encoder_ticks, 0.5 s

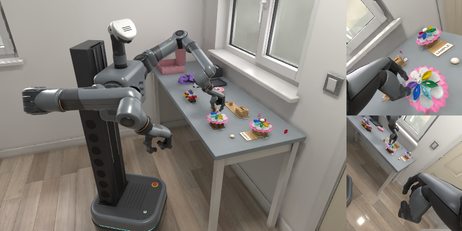R joints 89 147 -82 135 136 -64 -40, 343 -405 203, -1 0 -100, 74 67 -1, 8, tips 17 29 108, 25 63 109, 6 44 75, -13 40 67. L joints 105 71 -103 114 -112 72 -81, 535 171 91, 0 -1 -100, -87 -49 0, 8, tips 17 -29 124, 25 -64 125, 6 -44 75, -13 -40 67. Torso joints 530. Base. Camera 546 -1099 757, -18 85 -49, 98 20 -1
3062,3716,1121,3583,3594,1322,1594,8,17,29,108,25,63,109,6,44,75,-13,40,67,3243,2856,875,3341,776,2869,1122,8,17,-29,124,25,-64,125,6,-44,75,-13,-40,67,530,0,0,2048

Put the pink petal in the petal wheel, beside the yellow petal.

3063,3716,1122,3582,3595,1319,1594,8,17,29,108,26,63,109,6,44,75,-13,40,66,3319,2904,900,3337,862,2915,1041,8,17,-29,124,25,-64,125,6,-44,75,-13,-40,67,529,0,0,2048
